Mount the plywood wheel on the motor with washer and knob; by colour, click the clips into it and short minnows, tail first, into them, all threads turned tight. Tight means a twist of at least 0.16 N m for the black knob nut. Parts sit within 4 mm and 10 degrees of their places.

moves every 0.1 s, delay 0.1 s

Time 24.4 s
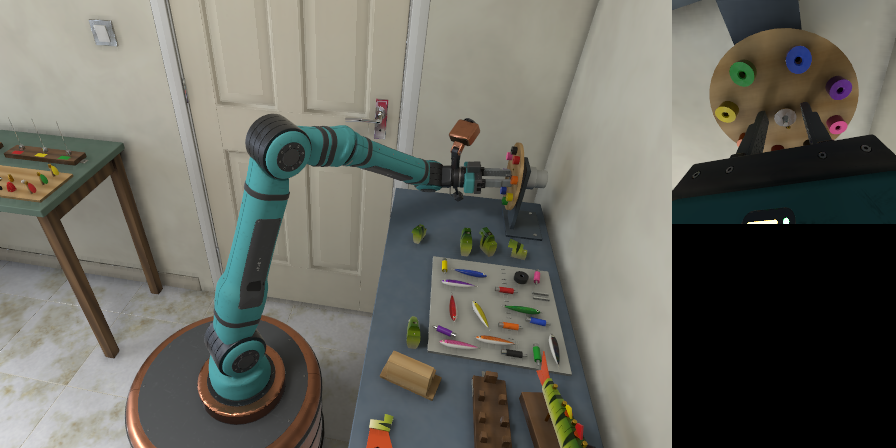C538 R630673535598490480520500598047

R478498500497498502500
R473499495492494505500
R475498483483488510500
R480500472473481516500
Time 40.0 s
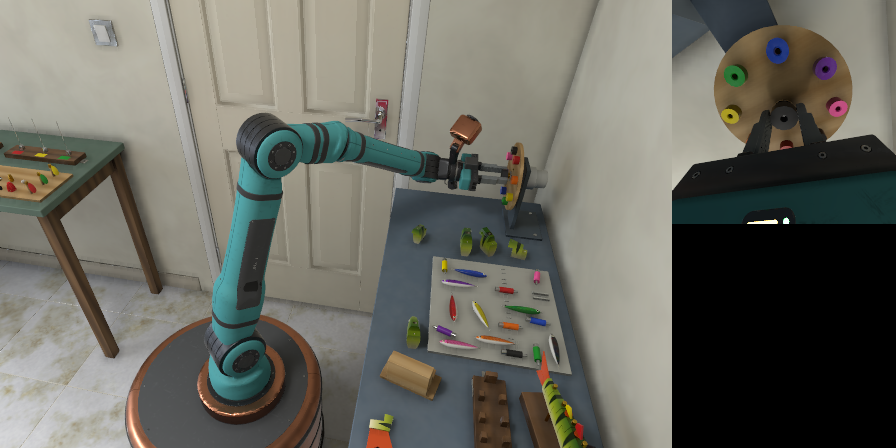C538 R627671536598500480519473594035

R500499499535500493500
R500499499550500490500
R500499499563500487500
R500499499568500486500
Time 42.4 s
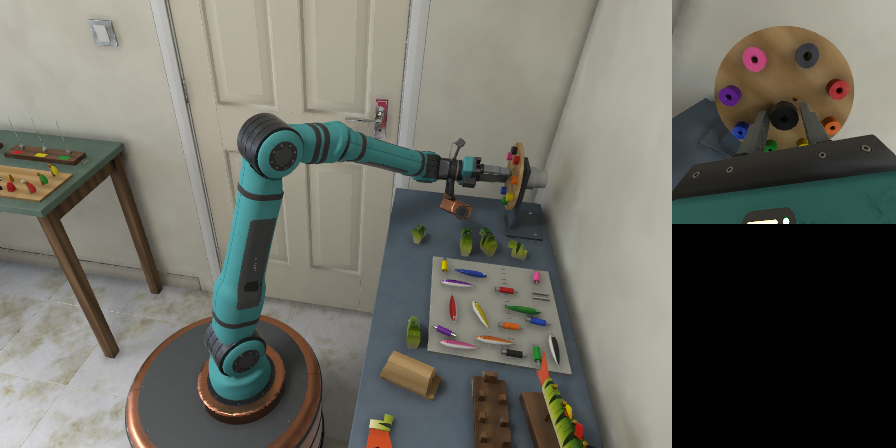C538 R627671536598500480488418443044

R499498499454500510500
R499498499438500513500
R498498499431500514500
R498498499429500514500
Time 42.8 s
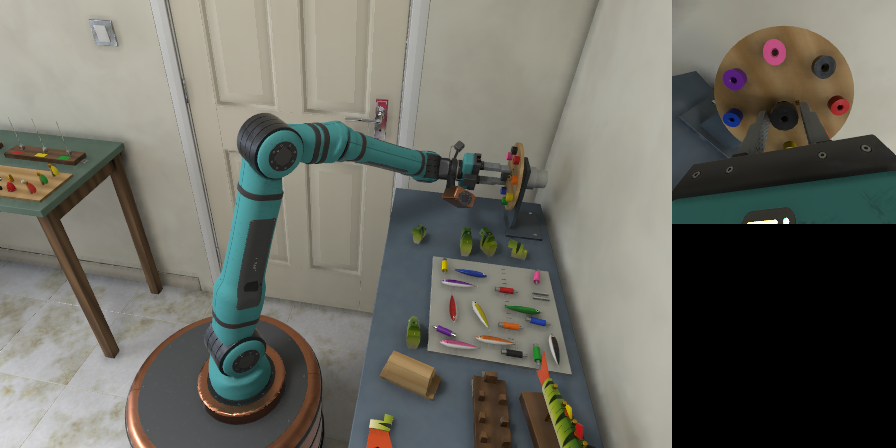C538 R627671536598500480496402481044

R499499499428500514500
R499499499429500514500
R499499499429500515500
R499498499429500515500
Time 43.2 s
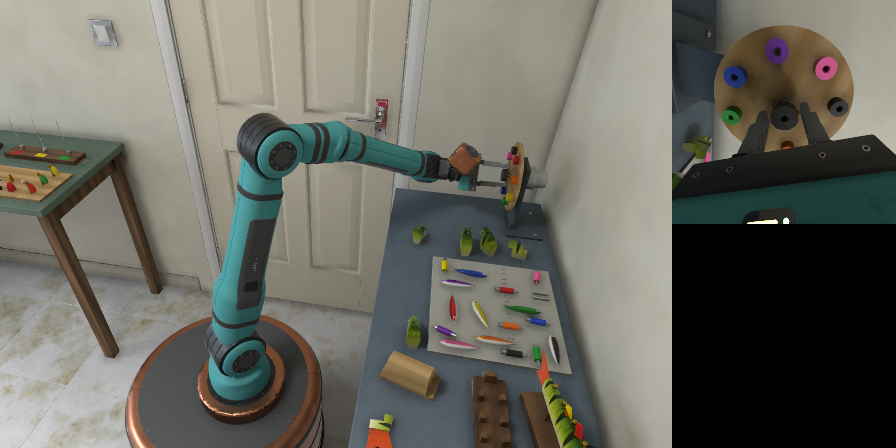C538 R627671536598500479512420558044

R499498499428500515500
R499498499428499515500
R499498499429499515500
R499498499429499515500
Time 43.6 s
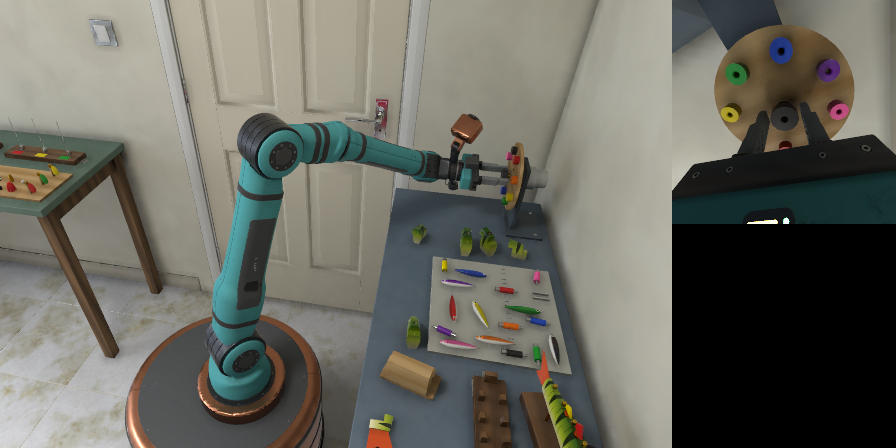C538 R627671536598500479521491597044

R498498500429499515500
R498498500429499515500
R498498500429499515500
R499498499429500515500
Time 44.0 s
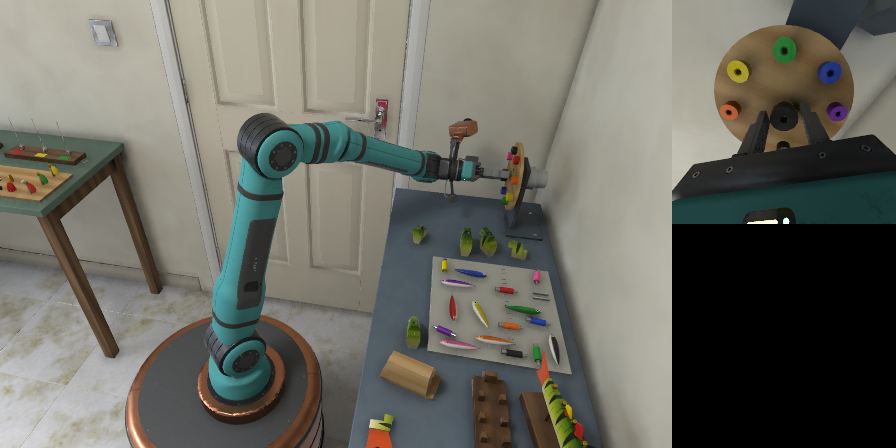C538 R627671536598500479515568572044

R499498499429500515500
R499498499429500515500
R499498499434500514500
R499498499453500510500
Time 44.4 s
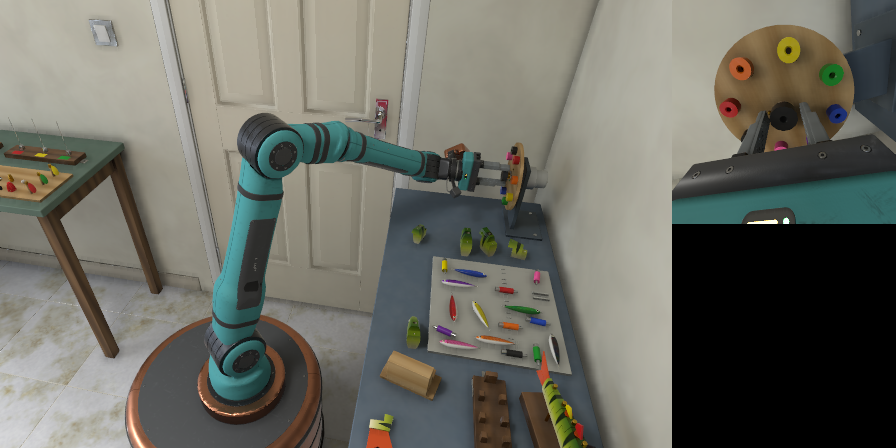C538 R627671536598500479500600499044

hold
hold
hold
hold
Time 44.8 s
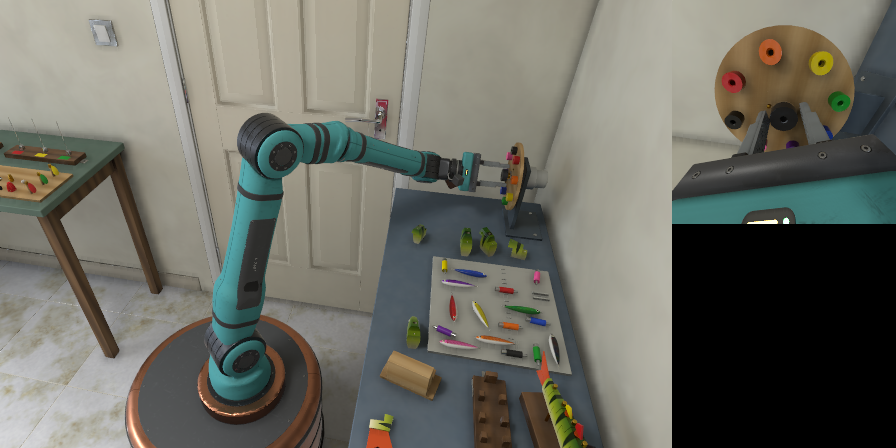C538 R627671536598500479492591459044

hold
hold
hold
hold
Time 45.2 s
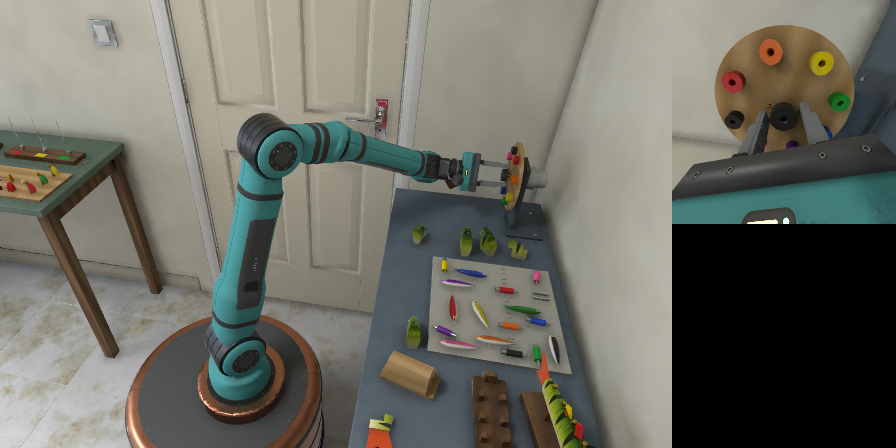C538 R627671536598500479492591459044

hold
hold
hold
R499499499500500500460
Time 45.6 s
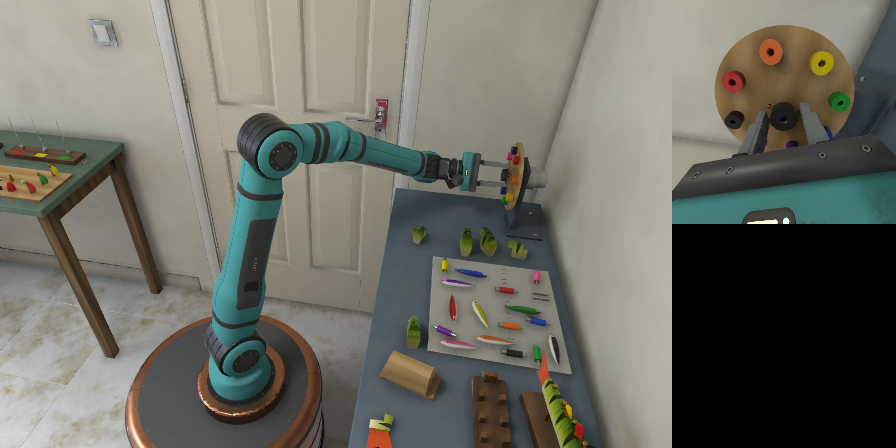C538 R627671536598500479492591459044

R499499499500500500460
R499499499500500500460
R499499499500500500490
R499499499500500500490
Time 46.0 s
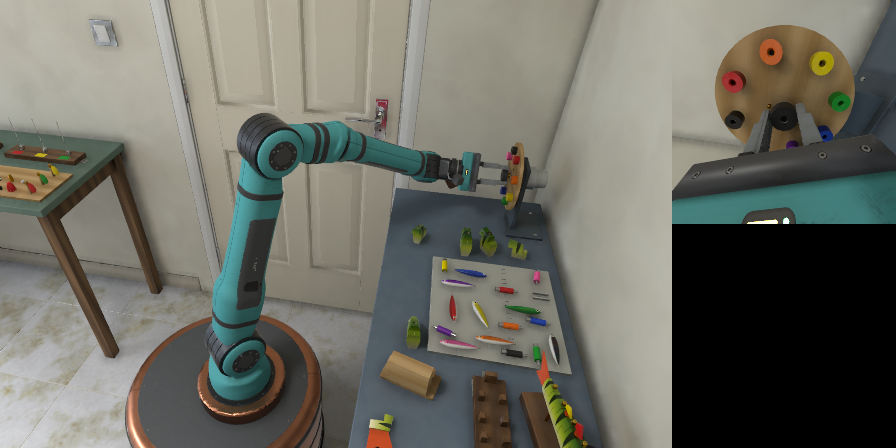C538 R627671536598500479492591459034

R499499499500500500490
R499499499501500500500
R499499499518500496500
R499499499541500492500
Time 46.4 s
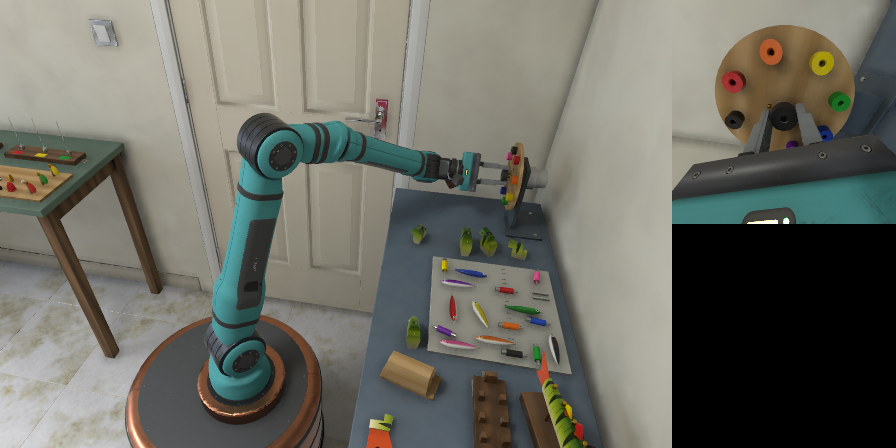C538 R627671536598500479492591460034

R499499499559500488500
R499499499568500486500
R499499499571500485500
R499498499572500485500
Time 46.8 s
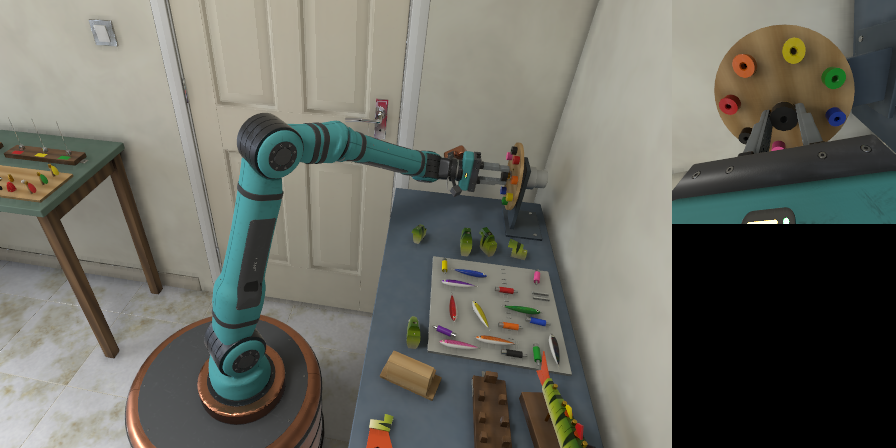C538 R627671536598500479502599513034

R499498499572500485500
R499498499571500485500
R499498499571500485500
R499498499571500485500
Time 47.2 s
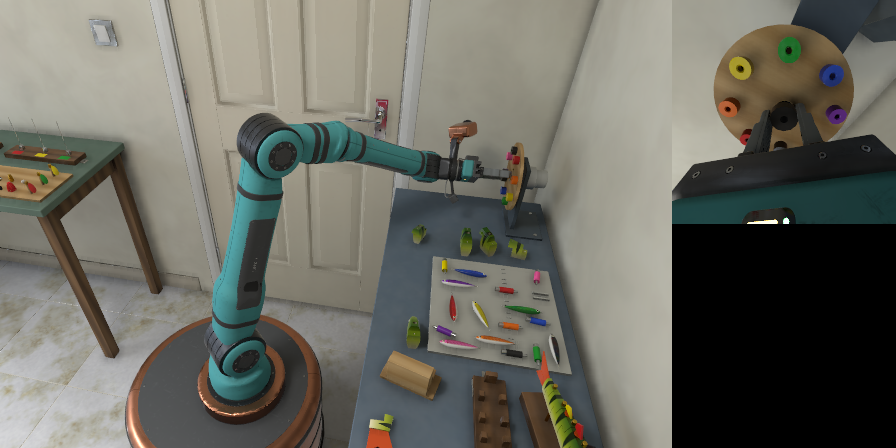C538 R627671536598500480516556581034

R499498499572500485500
R499498499572500485500
R499498499572501485500
R498498498572501485500
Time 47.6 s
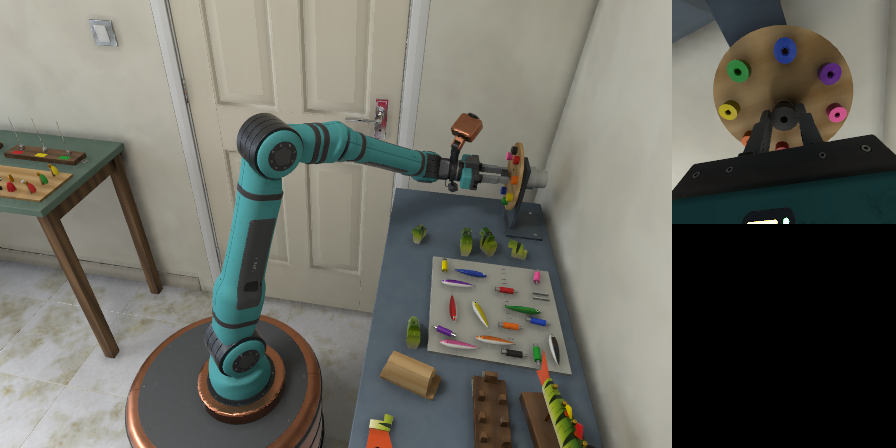C538 R627671536598500480519476595034

R498498498572501485500
R498498498572501485500
R498498498571501485500
R498498498571501485500
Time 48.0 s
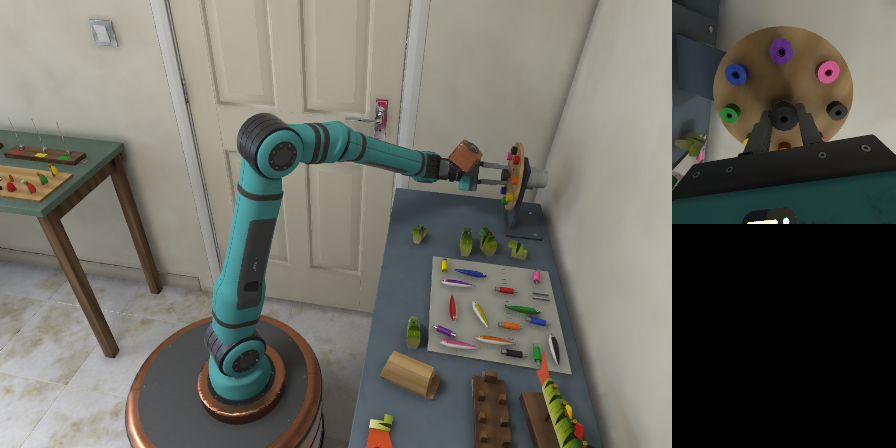C538 R627671536598500480509412546034

R498498498572501486500
R498498498570500486500
R498499498554500489500
hold
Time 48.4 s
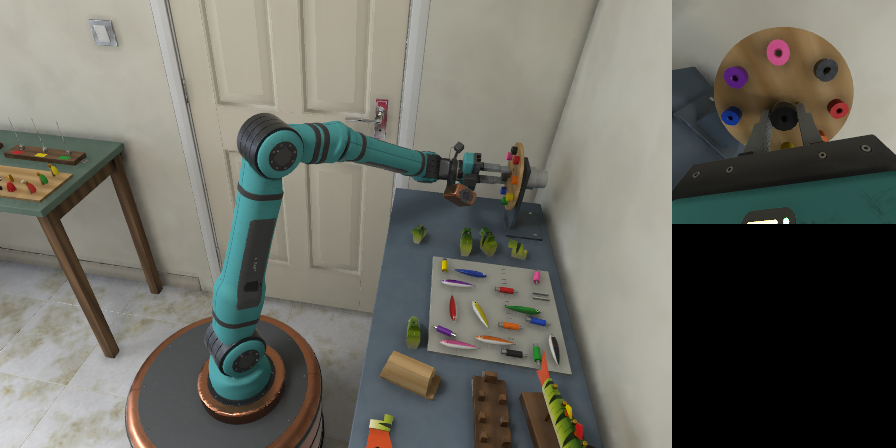C538 R628671536598500480493406467034

R498499498513501498500
hold
hold
hold
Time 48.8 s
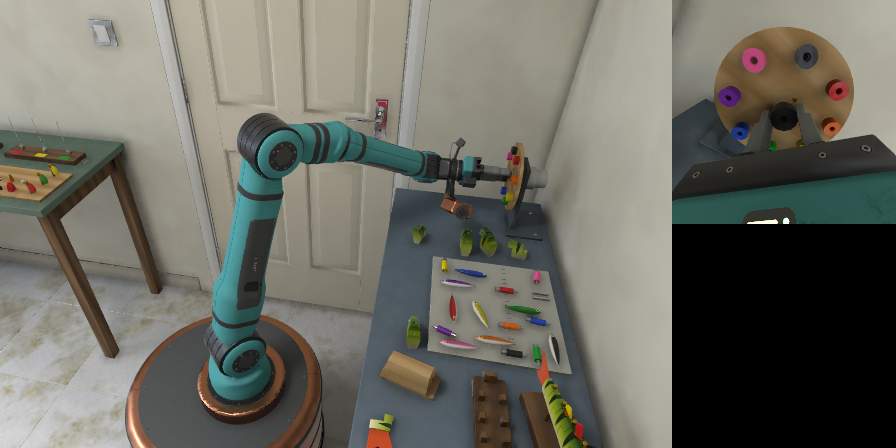C538 R628671536598500480488419443034

hold
hold
hold
hold
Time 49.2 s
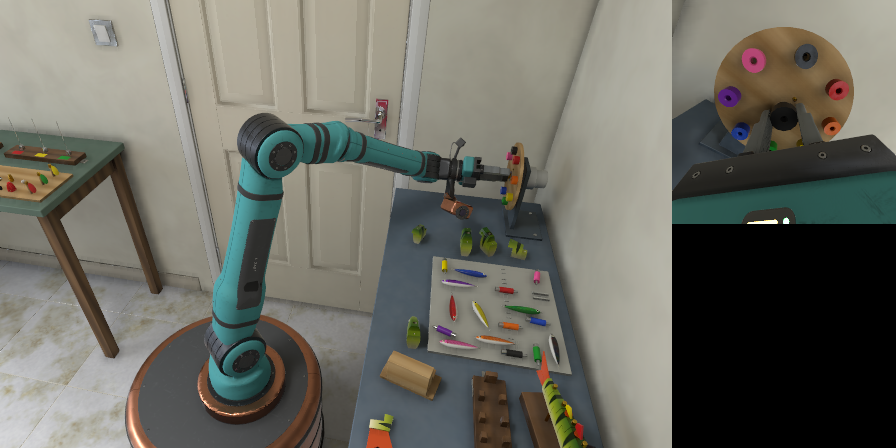C538 R628671536598500480488419443034

hold
R499498499500500500500
hold
hold
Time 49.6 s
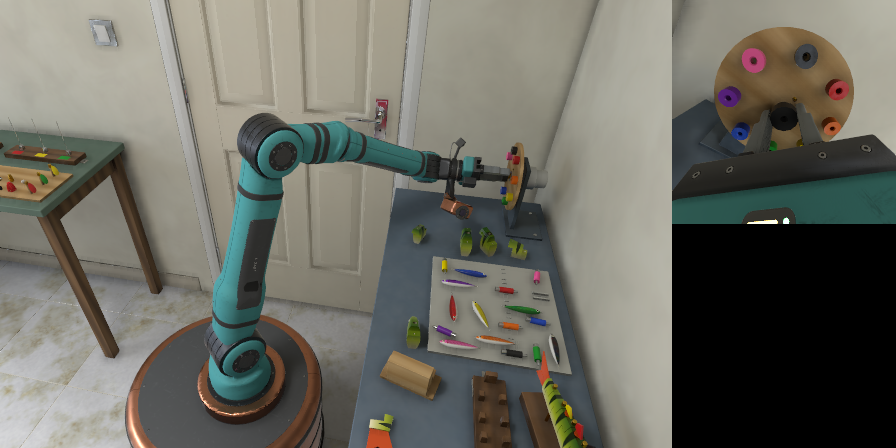C538 R628671536598500480488419443034

hold
hold
R499498499500500500500
hold
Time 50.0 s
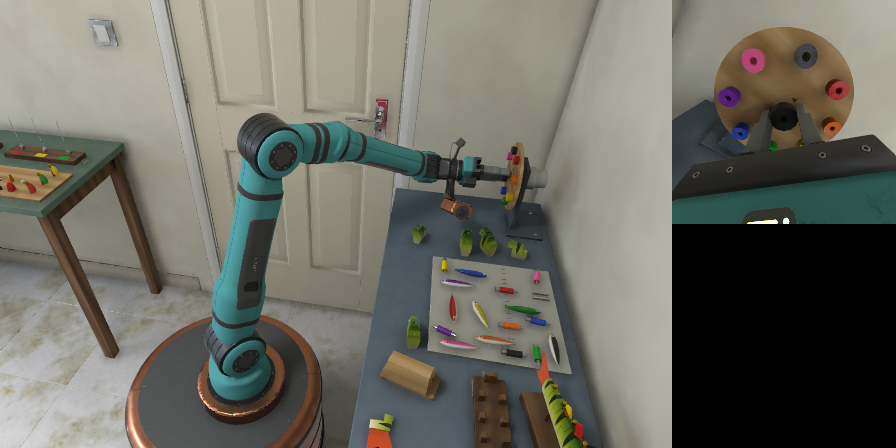C538 R628671536598500480488419443034

hold
hold
R499498499500500500511
hold
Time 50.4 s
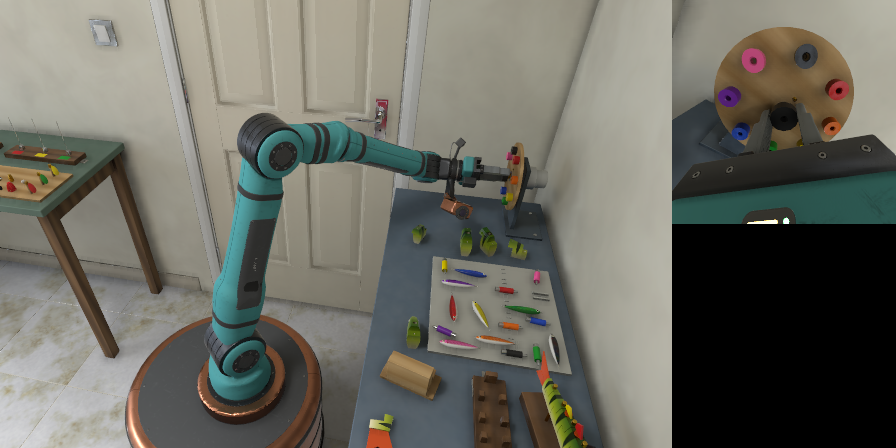C538 R628671536598500480488419443034

hold
hold
R499499500494500501500
R498499499477500505500
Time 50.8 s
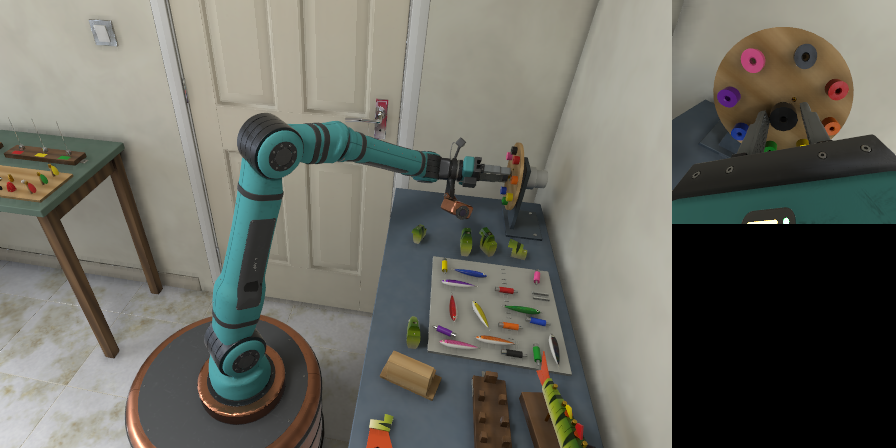C538 R628671536598500480488419443045

R498499499459500509500
R498499498444500512500
R499498499435500513500
R499498499431500514500
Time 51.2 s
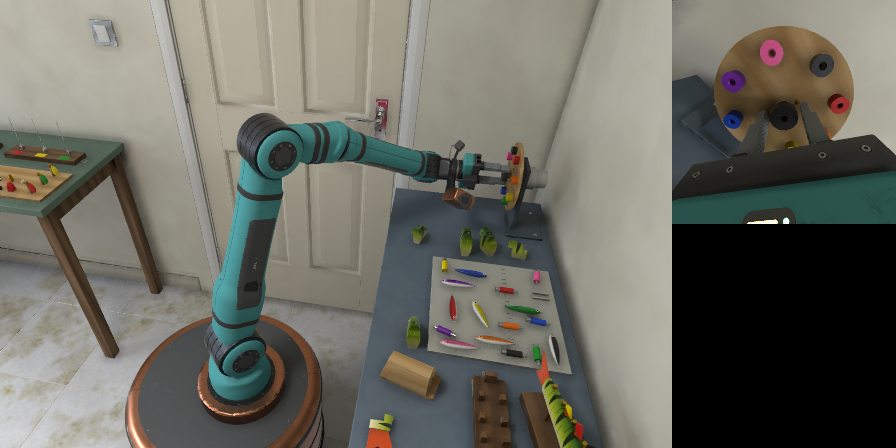C538 R627671536598500480496403476045

R499498499429500514500
R498498499428500514500
R499498499428500514500
R499499499428500514500
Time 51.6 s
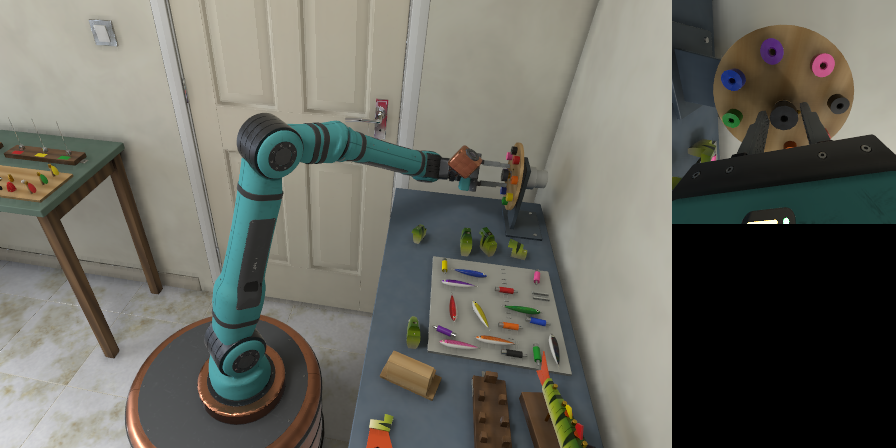C538 R627671536598501480511416553045

R499499500429500514500
R499499500429499515500
R498498499429499515500
R499498499429499515500
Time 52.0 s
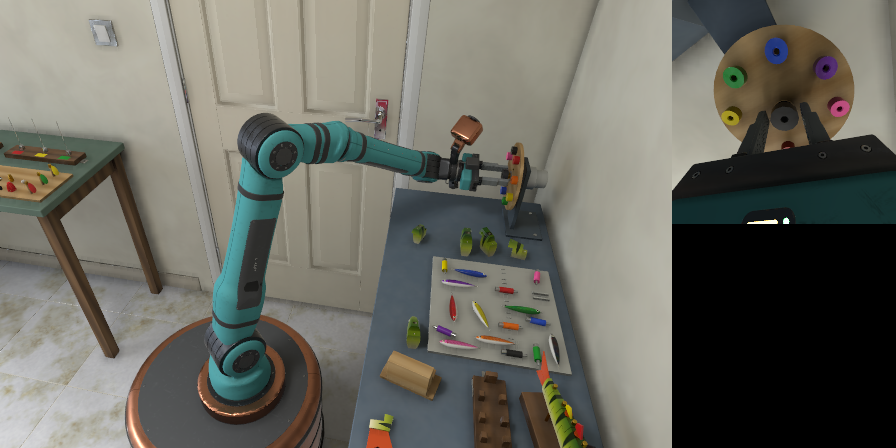C538 R627671536598500479520484597045

R499498499429500515500
R499498499429500515500
R499498499429500515500
R498498499429499515500
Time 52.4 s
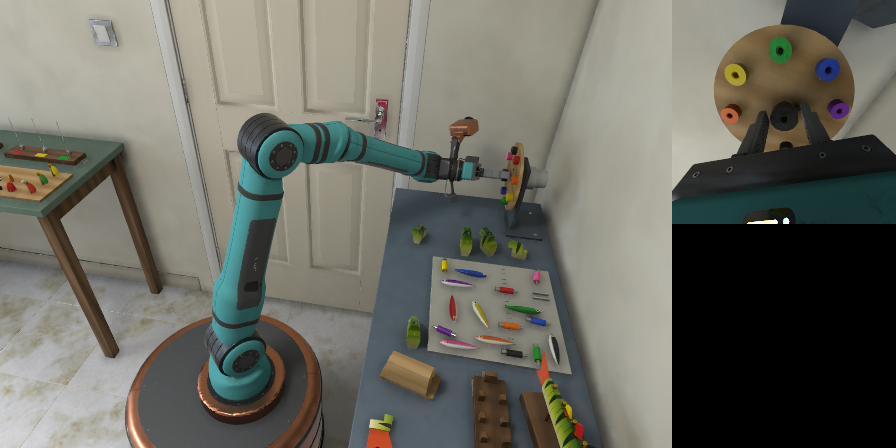C538 R628671536598500479516563576045

R498498499429499515500
R499498500428499515500
R499498500430500515500
R499498499447500511500
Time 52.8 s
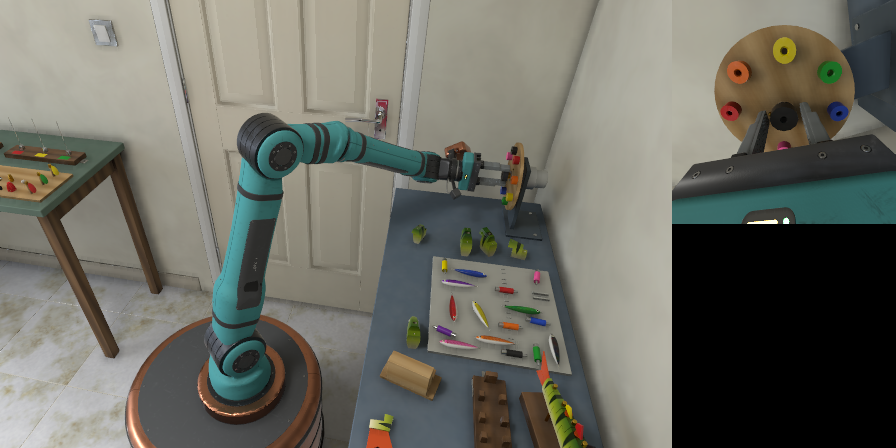C538 R627671536598500480501600505045

R499498499470500507500
R499498499488500503500
hold
hold
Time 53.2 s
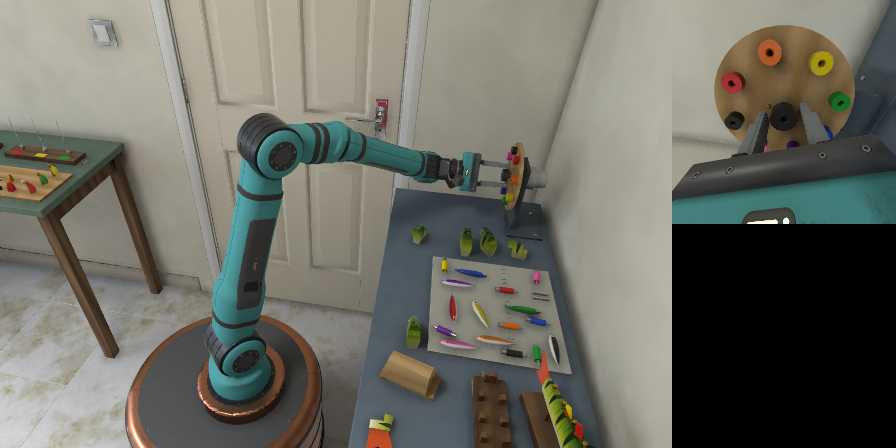C538 R627671536598500480492591460045

hold
R498498499500500500460
R498498499500500500460
R498498499500500500464
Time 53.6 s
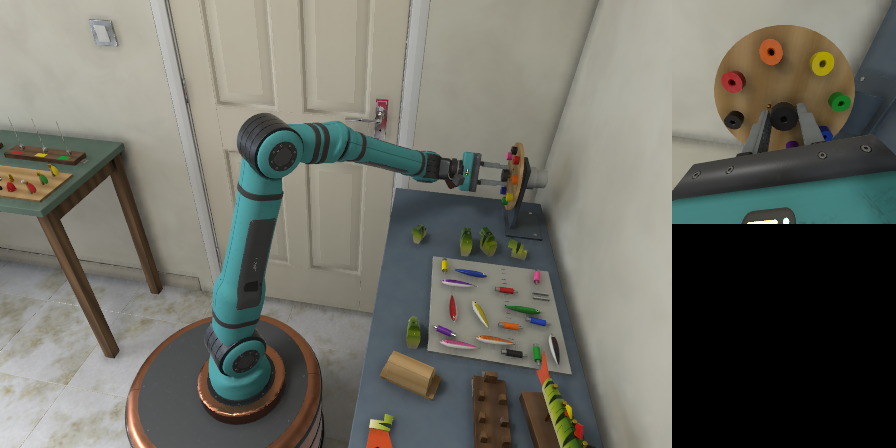C538 R627671536598500480491591459034

hold
hold
hold
R499499499509500498500
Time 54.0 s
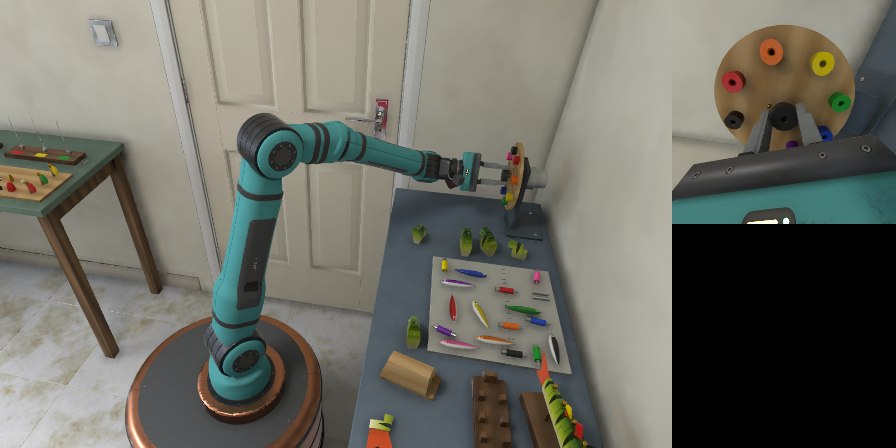C538 R627671536598500480491591459034

R498499499529500494500
R498499499549500489500
R498499499562500487500
R498499499568500485500
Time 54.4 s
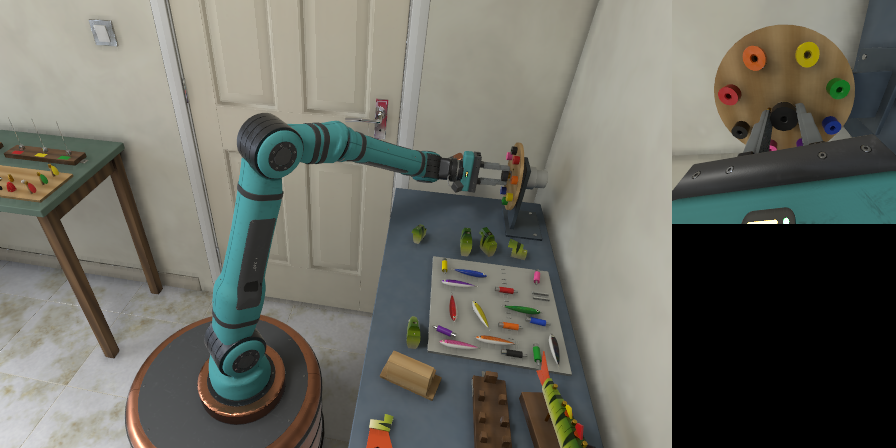C538 R627671536598500480498600492034

R499498499571500485500
R499498499572500485500
R499498499572500485500
R498498499572501485500
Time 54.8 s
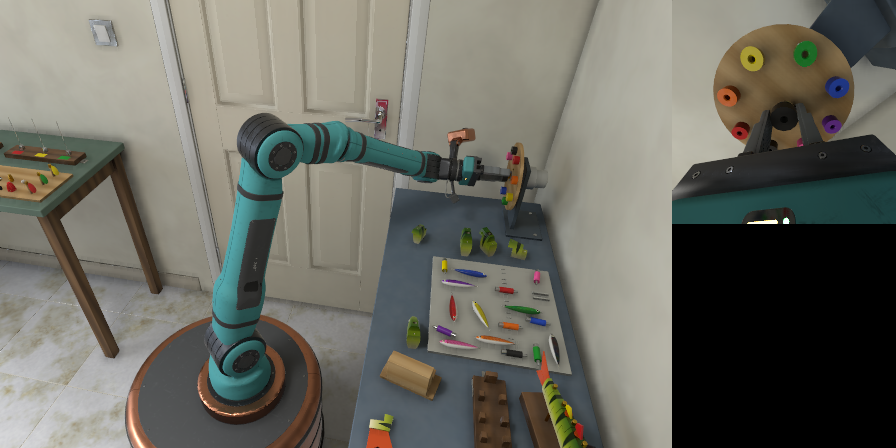C538 R628671536598500480513574566034

R498498499572501485500
R498498499572501485500
R498498499571500485500
R498498499571500485500
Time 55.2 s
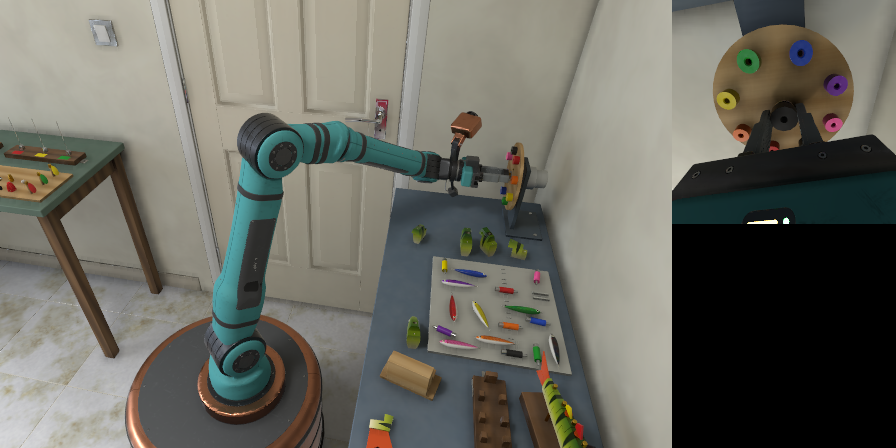C538 R628671536598500480520499598034

R498498499571501485500
R498498498572501485500
R498498498572500485500
R498498498572500485500
